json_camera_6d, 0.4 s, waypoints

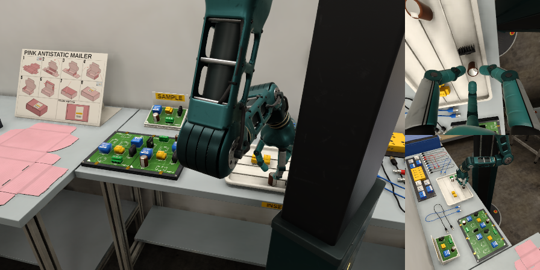R 204 97 803, 0 87 49, -85 26 -46, 32, tips 0 -24 152, 21 12 153, -21 12 153. Base. Camera 534, -1 -87 -49
{"arm": {"position": [0.204, 0.097, 0.803], "rotation": [0.524, 0.413, -0.745, -0.852, 0.257, -0.456], "gripper": 0.032, "thumb": [0.000, -0.024, 0.152], "index": [0.021, 0.012, 0.153], "middle": [-0.021, 0.012, 0.153]}, "base": [0.000, 0.000, 0.000]}

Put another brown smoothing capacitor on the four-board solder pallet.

{"arm": {"position": [0.203, 0.109, 0.808], "rotation": [0.493, 0.421, -0.762, -0.870, 0.243, -0.429], "gripper": 0.032, "thumb": [0.000, -0.024, 0.152], "index": [0.020, 0.011, 0.153], "middle": [-0.019, 0.011, 0.153]}, "base": [0.000, 0.000, 0.000]}
